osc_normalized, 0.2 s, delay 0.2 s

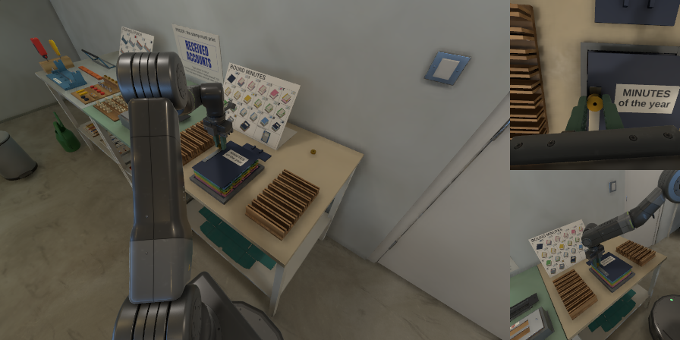R 509 -463 878, 0 0 -100, -97 -24 0, 22. Base. Head -44 45. Camera -110 -59 1462, 50 -49 -71, -70 -72 0

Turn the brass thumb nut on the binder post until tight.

[-0.003, -0.003, -0.001, -0.011, -0.008, -0.701, 1.00, 0.000, 0.000, 0.000, 0.000, 0.000]
